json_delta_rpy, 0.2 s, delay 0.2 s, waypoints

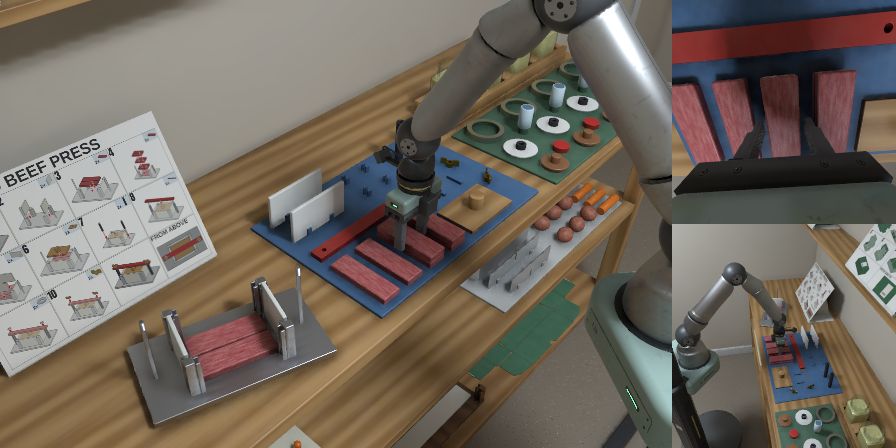R 386 -315 38, 0 -1 -100, -77 -64 0, 55. Base. Camera 624 676 892, -7 -77 -63, -99 10 -1

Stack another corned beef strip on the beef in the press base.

{"arm": {"position": {"x": 0.4, "y": -0.3, "z": 1.0}, "rotation": {"roll": 0.3, "pitch": -0.2, "yaw": 0.3}, "grip": 0.37}, "base": {"forward": -0.3, "left": -0.2, "turn_left": 0.1}}
